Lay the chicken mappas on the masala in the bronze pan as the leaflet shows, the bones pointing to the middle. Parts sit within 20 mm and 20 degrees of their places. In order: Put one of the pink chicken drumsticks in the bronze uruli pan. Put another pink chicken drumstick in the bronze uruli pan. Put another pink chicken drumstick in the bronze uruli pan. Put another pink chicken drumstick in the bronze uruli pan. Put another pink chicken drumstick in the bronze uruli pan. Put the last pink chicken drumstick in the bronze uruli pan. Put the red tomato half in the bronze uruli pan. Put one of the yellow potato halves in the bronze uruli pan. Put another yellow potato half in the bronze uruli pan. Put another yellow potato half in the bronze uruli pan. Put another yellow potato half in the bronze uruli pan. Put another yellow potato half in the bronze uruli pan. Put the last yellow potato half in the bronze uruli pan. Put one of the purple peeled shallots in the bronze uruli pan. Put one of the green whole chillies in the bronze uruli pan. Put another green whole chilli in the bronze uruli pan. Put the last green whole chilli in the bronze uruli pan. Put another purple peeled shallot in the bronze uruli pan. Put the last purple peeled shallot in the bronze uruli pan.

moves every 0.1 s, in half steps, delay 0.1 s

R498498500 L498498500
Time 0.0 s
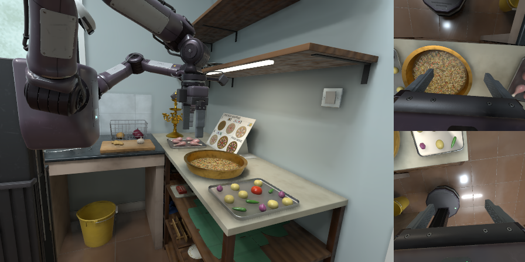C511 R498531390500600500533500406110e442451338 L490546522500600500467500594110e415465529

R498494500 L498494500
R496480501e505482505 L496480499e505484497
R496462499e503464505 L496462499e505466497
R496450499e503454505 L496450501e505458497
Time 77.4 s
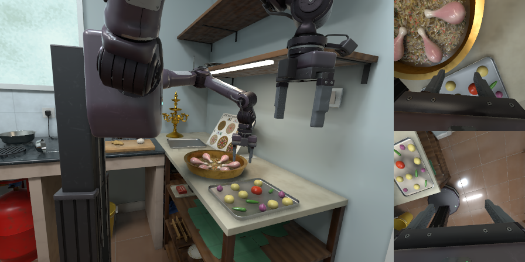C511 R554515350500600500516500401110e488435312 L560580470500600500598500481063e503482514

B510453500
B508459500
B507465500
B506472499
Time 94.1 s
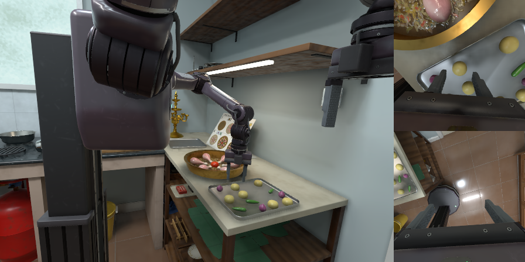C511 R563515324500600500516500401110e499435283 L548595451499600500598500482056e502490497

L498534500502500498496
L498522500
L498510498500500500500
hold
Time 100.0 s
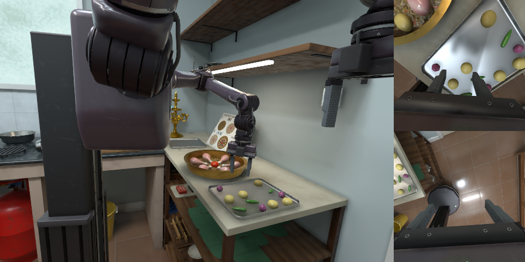C511 R564515324500600500516500401110e499435283 L550584440500600501590500457056e508487493

L507534484
L501518496
hold
hold
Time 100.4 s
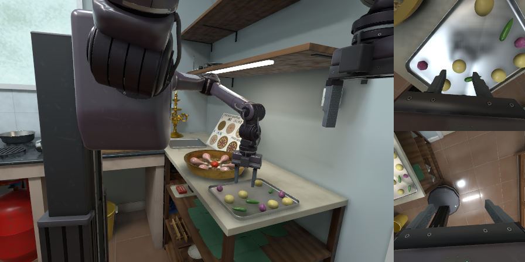C511 R564515324500600500516500401110e499435283 L553591435500600500590500457056e512491488

hold
L498520500e506504492
L498540500
L498546500
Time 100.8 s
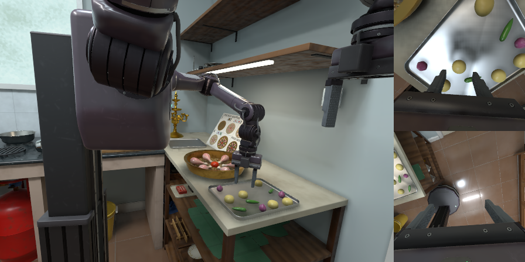C511 R563515324500600500516500401110e499435283 L553593435500600500590500457056e513491488

L498542500498500500497
L497534503
L496522501
L498510500
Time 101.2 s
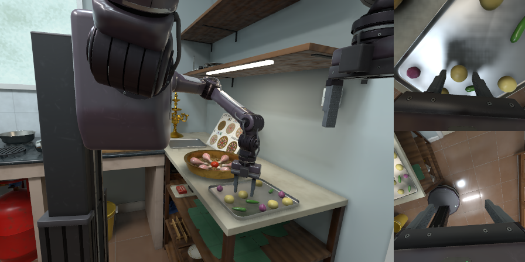C511 R564515324500600500516500401110e499435283 L553602435500600500590500457056e514496486

L498502500502500500497
hold
L498498500500500500497
hold
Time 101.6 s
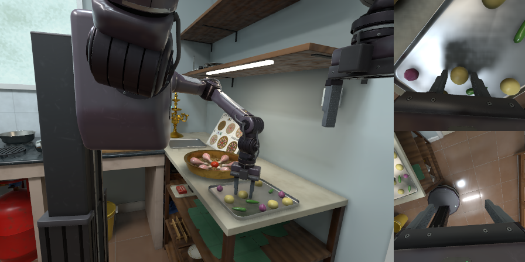C511 R564515324500600500516500401110e499435283 L553603435500600500590500457050e514496485

L498498500500500500497
hold
L498500500500500498497
L498500500
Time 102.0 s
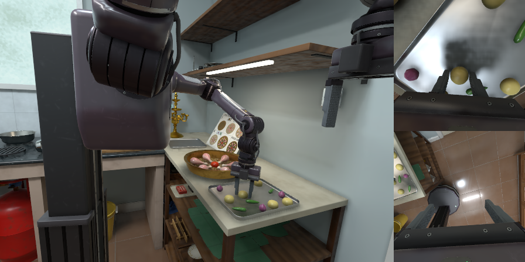C511 R564515324500600500516500401110e499435283 L553603435499600500590501457044e514496485

L498498500500500500497
L498498500
L498496500
L498486500
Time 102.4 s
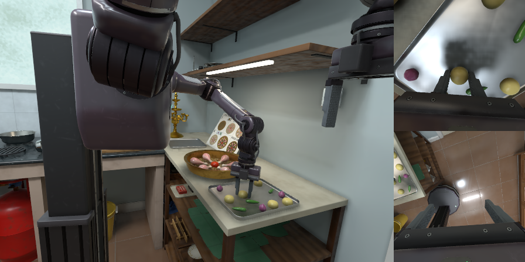C511 R564515324500600500516500401110e499435283 L553603435500600500590500457039e514496486

L498470500
L498456500
L498448500
L498466500
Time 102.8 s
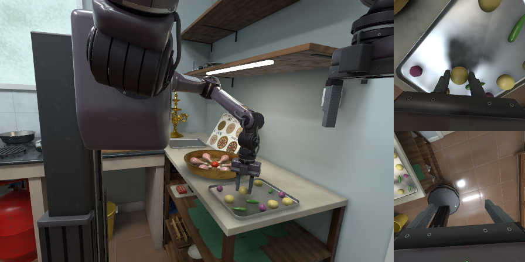C511 R564515324500600500516500401110e499435283 L553599435500600500590500457039e513494487

L498488500
hold
hold
L495480507
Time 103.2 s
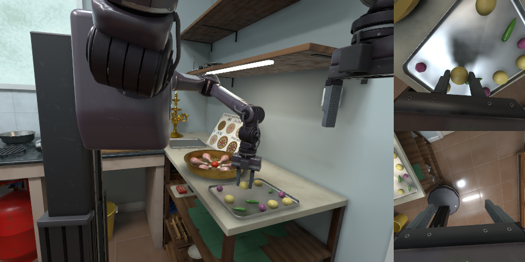C511 R564515324500600500516500401110e499435283 L553593435500600500590500457039e513492488

L494462518
L493454541e473472527
L488458564e458472540
L484472584e449482544
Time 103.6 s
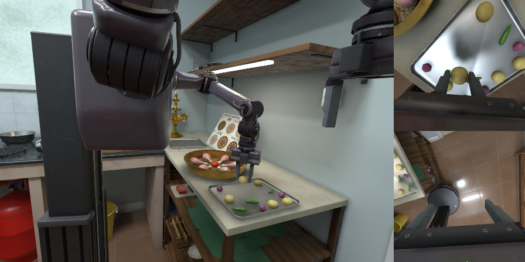C511 R564515324500600500516500401110e499435283 L552587439500600500590500457039e509488491

L483486598e441490546
L482496602e440496542
L482498600
L484500600
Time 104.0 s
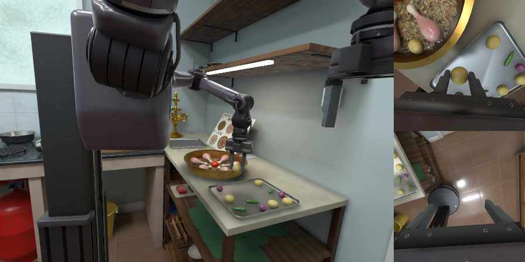C511 R563515324500600500516500401110e499435283 L549583460500600500590500457039e495485502

L484500600
L482498600
L482498600
L482498600
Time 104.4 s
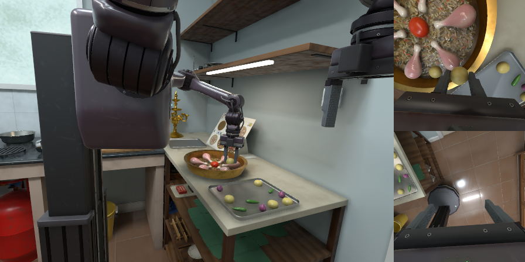C511 R563515324500600500516500401110e500435283 L545583482500600500590500457039e482486508

L484498600
L484498600500500500500
L483498598e480498504
L483498598e488498503
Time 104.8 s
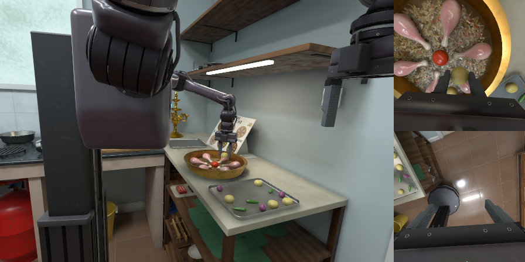C511 R563515324500600500516500401110e500435283 L542583504500600499590500457039e473487511

L483498598e496500501
L481502599e504498499
L485510596
L486532585
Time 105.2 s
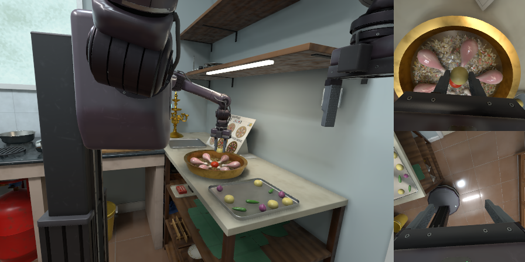C511 R563515324500600500516500401110e499435283 L538584527500600499590500457039e471487511

L488552566
L492560539e533532493
L497556513
L496540501
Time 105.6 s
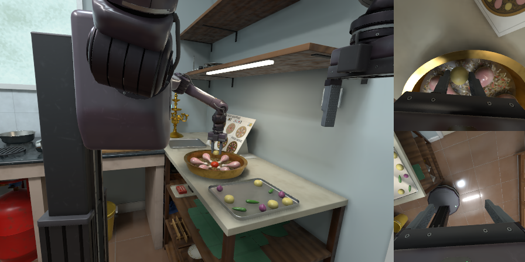C511 R564515325500600500516500401110e499435283 L536594542500600499590500457039e477491510

L498522498502500500507
L498508498
hold
hold
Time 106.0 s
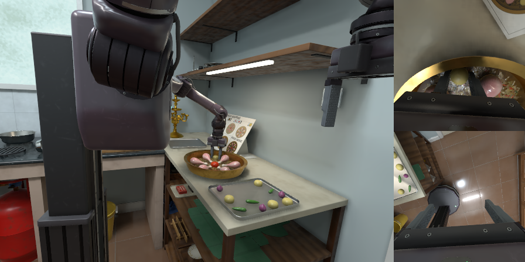C511 R563515324500600500516500401110e499435283 L536601542500600500590500456039e479494509

hold
hold
hold
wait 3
L497496495
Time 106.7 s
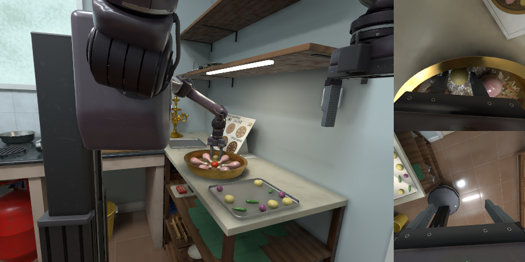C511 R563515324500600500516500401110e499435283 L536601542500600500590500457046e479494509

hold
hold
L500498498
hold
L499494496
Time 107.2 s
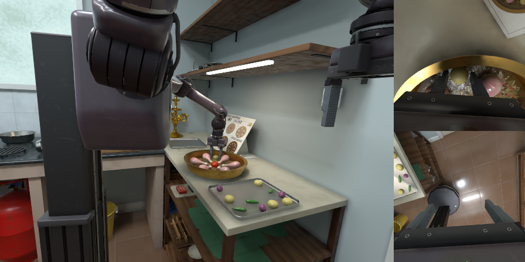C511 R563515324500600500516500401110e499435283 L536600542500600500590500457046e479494509

L497478497
L499456494
L505436485500498498500
L513426468500496500500
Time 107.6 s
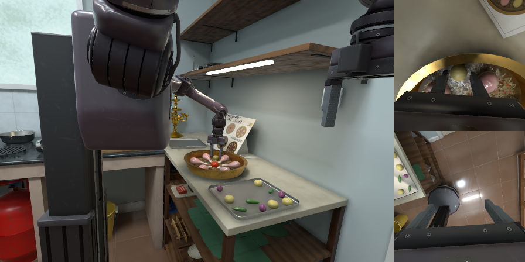C511 R564515324500600500516500401110e499435283 L536596542500600500590500457046e477492510

L526440441498486500500
L537464418496478501510
L542482406497474503500
L545494402497474503500e541492489
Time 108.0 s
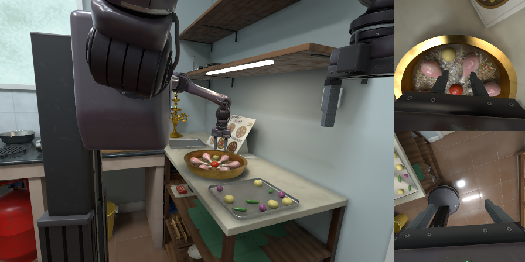C511 R563515324500600500516500401110e499435283 L541584530500600499594499466046e475489510

L544498402496476501500
L544498402496476501500
L542498402496474501500
L544496402496476499500
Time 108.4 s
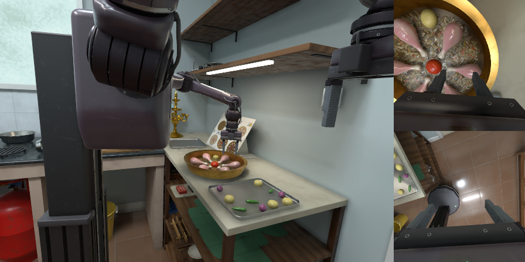C511 R564515324500600500516500401110e500435283 L552583509499600496599500484056e483488508

L544498402496476499500
L544498404496476501500
L544498404496476501500e558502468
L546498404496476499500
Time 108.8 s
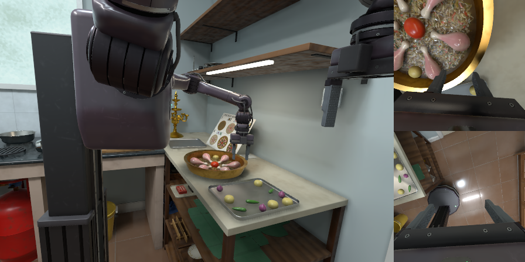C511 R563515324500600500516500401110e499435283 L562583488500600493600500503056e493490503

L544498404498474498500
L542498406498474498500
L544498404496476499500
L544498404496476499500
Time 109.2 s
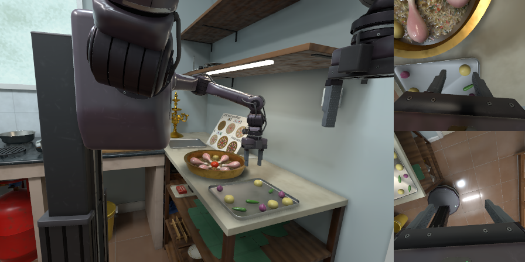C511 R564515324500600500516500401110e499435283 L572583467502600491598500522056e504491496

L544498406498476498500
L544498406497476497500e554508441
L544500404495476497500e547508436
L545502408495476497500e546514430
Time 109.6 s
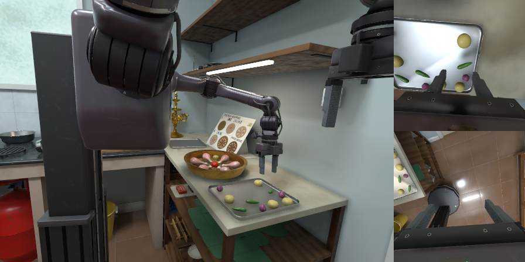C511 R564515324500600500516500401110e499435283 L583583446504599489592500540056e515494484

L537514418498476498500e538518430
L530526434498480498500
L521530456498488498500
L511528475
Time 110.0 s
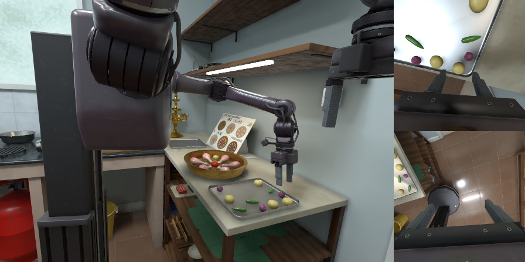C511 R564515324500600500516500401110e499435283 L592587428507599488584501555056e524497470

L502516491
hold
hold
hold
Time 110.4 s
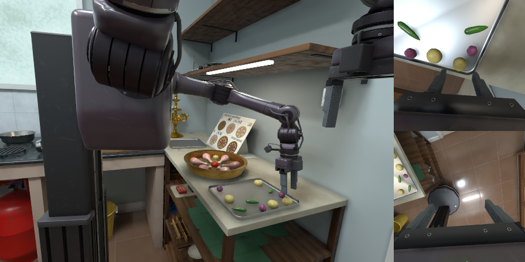C511 R564515324500600500516500401110e499435283 L594591424508599487583501556056e525500466

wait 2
L497500503
hold
L497500503
hold
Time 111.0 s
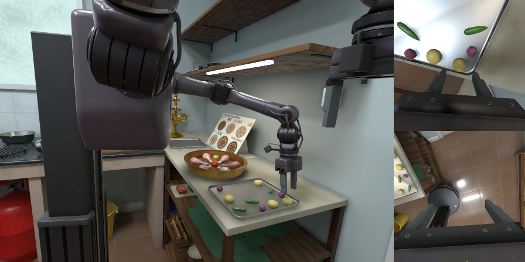C511 R564515324500600500516500401110e499435283 L594591425508599487583500556056e525500466

hold
hold
L496518501
L496538501
L496548501
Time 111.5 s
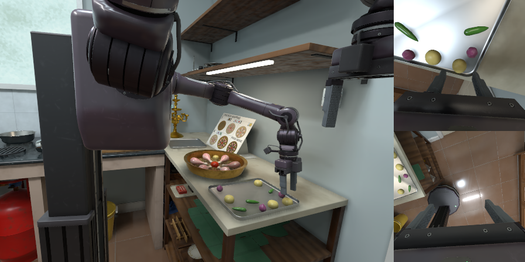C511 R563515324500600500516500401110e499435283 L594594425508599487583501556056e525501466

L498542500500500498497
L496532501
L496522501
L496510501
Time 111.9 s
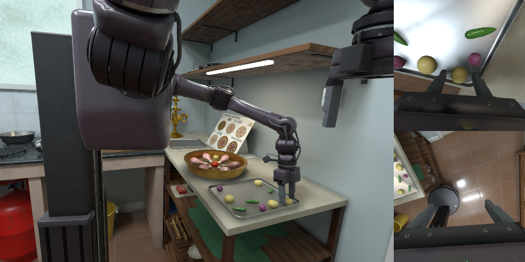C511 R564515324500600500516500401110e499435283 L594602425508599487582500557055e525506464

L496500501500500500497
hold
L498498500500500500497
hold
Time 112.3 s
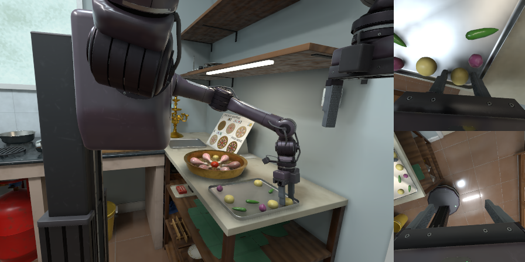C511 R564515324500600500516500401110e499435283 L594603425508599487582500557050e525507463

L496498501500500500497
L496498501
L497498503500500500497
hold
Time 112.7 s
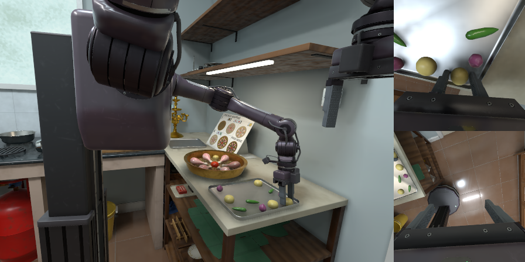C511 R564515324500600500516500401110e499435283 L594603425508599488582500557041e525507463

L498498500500500500497
hold
L496498501500500500497
hold
L496490501
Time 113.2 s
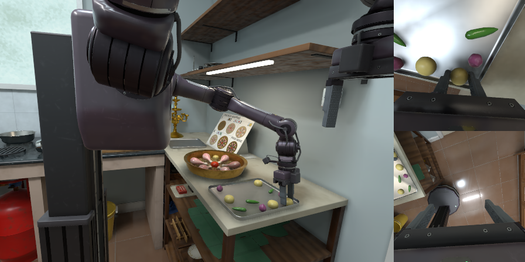C511 R564515324500600500516500401110e499435283 L594603425508599488582500557038e525507463

L498478500
L498462500
L497448503
L497456503
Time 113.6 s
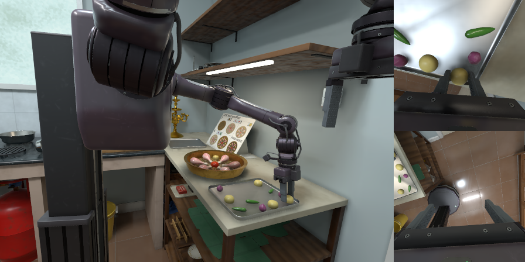C511 R564515324500600500516500401110e499435283 L594599424508599488583500556038e525504464

L496478501
L496494501
hold
hold
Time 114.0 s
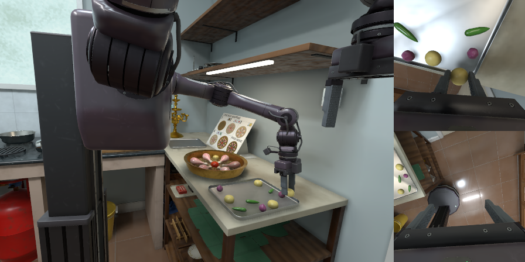C511 R563515324500600500516500401110e499435283 L594593425508599488582500557038e525502466

L493478504
L488456511
L476444530500498498500e485468542
L458448549500496500500
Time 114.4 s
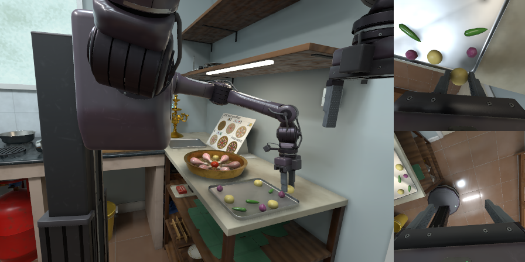C511 R564515324500600500516500401110e499435283 L593589426508599488583500556038e524500469

L444464568500492500500
L432482581500490500500
L429494586498492500500
L429498586498492500500
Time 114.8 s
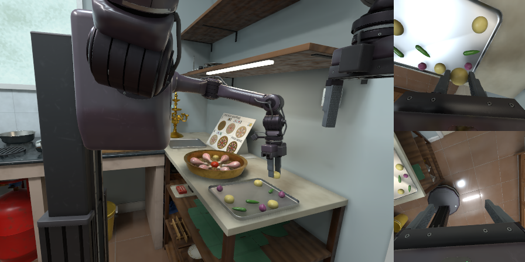C511 R564515324500600500516500401110e499435283 L582581439510599488579499561038e514495486

L427500586500490502500
L427498584500490502500e426492556
L429498584500492500500
L429500584500492500500
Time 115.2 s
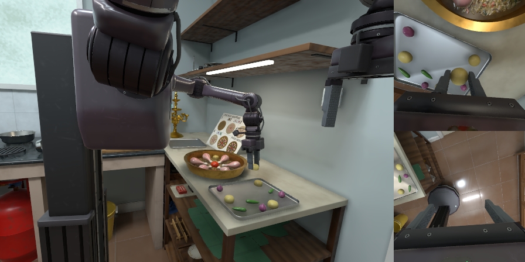C511 R564515324500600500516500401110e499434282 L566580458510599489575500566038e497495501

L427502586500492500500
L431498585500490500500
L429498584500490502500
L428500582500492502500
